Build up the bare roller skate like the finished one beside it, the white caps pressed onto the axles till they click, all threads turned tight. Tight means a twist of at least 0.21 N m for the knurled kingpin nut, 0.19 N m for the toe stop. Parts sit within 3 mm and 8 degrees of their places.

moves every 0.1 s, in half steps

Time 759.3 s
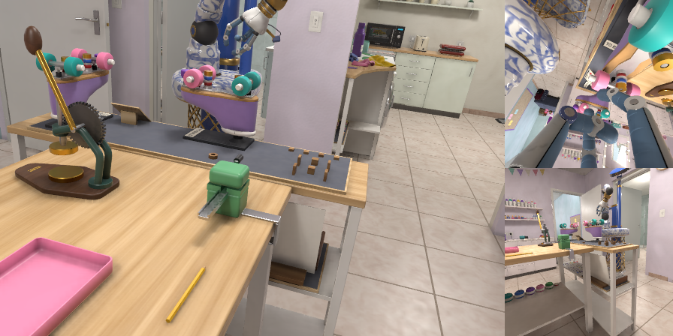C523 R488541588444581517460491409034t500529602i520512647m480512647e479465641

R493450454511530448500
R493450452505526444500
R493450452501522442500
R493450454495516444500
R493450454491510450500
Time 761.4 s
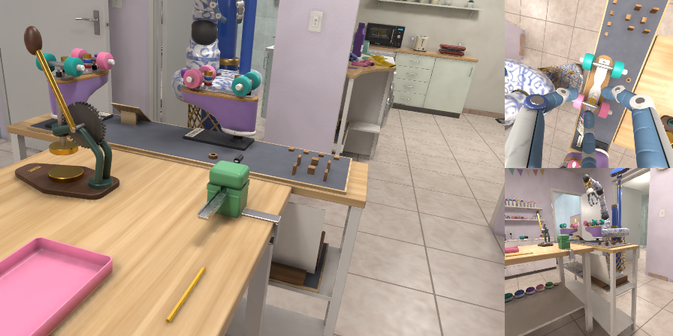C523 R488518566521596516448525419048t500470646i529517647m471517647e461464636

Rt500480501i517510500m483510500
Rt500479500i517510500m483510500
Rt500478500i517510500m483510500
Rt500480499i517510499m483510499
Rt500481499i516509499m484509499
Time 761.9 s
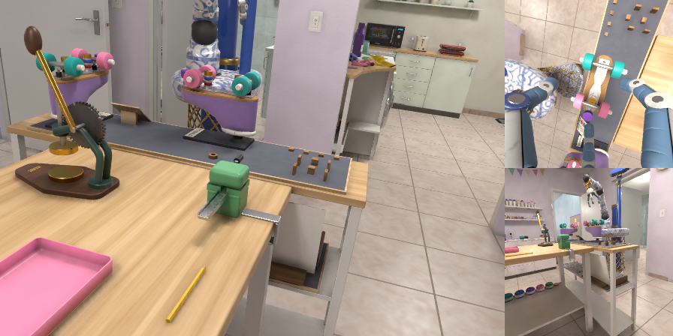C523 R488518566521596516448525419107t500438647i553531647m447531647e461464636

Rt500481500i513507500m485508500
Rt500486500i512507500m487507500
Ri509505500
Rt500497500
hold
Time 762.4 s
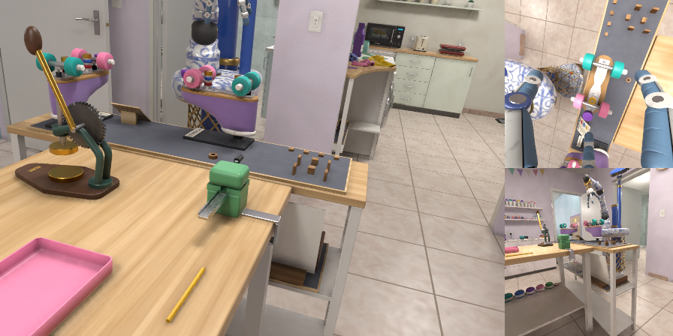C523 R488518566521596516448525419142t500418647i571541647m429541647e461464636

hold
hold
hold
hold
hold
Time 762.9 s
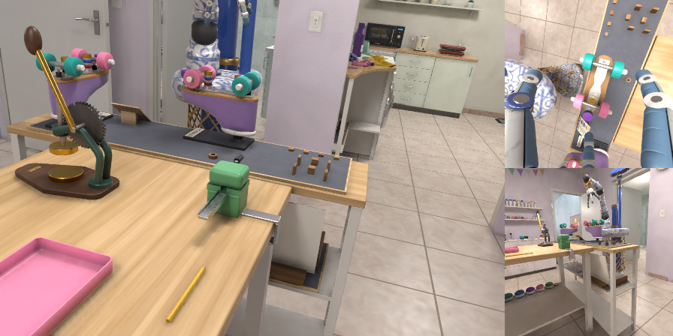C523 R488518566521596516448525419142t500418647i572541647m429541647e461464636

hold
hold
